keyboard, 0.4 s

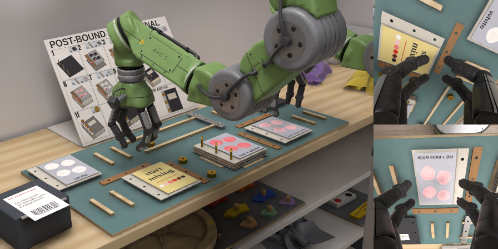R 246 541 1434, 0 100 0, -74 0 -67, 75, tips 19 -46 147, 18 46 147, -18 46 147, -18 -46 147. L -126 529 1187, 1 100 1, -90 1 44, 22, tips 18 20 146, 18 -19 146, -18 -19 146, -18 19 146. Base. Camera 626, -1 38 92, 100 2 0

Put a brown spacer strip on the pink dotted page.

L> a61 f10 s30 e18 x7 thumb 0 -3 0 index 0 5 -1 middle 0 6 -1 ring 0 -5 -1
